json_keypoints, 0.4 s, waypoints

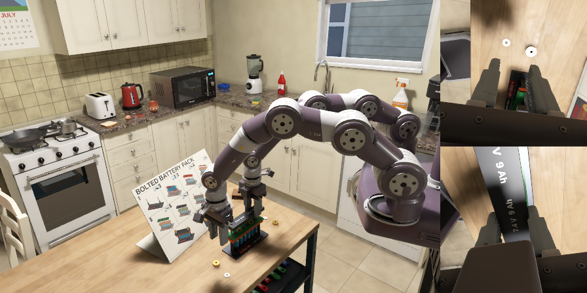R 502 69 130, -1 -1 -100, 95 -32 -1, 37. L 528 292 162, -1 0 -100, 95 -31 0, 36. Base. Camera 120 986 831, 44 -80 -40, -88 -46 -5
{"right": {"points": [503.2, 69.2, 250.3, 474.4, 77.7, 130.6, 528.6, 59.4, 130.0]}, "left": {"points": [529.1, 291.9, 282.4, 555.0, 283.0, 162.2, 501.9, 300.5, 162.5]}, "base": [0.0, 0.0, 0.000]}

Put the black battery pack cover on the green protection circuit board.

{"right": {"points": [503.8, 69.4, 247.9, 479.2, 76.8, 128.1, 526.0, 61.1, 127.7]}, "left": {"points": [528.9, 292.2, 282.4, 554.8, 283.2, 162.3, 501.7, 300.7, 162.6]}, "base": [-0.1, 0.1, 0.000]}
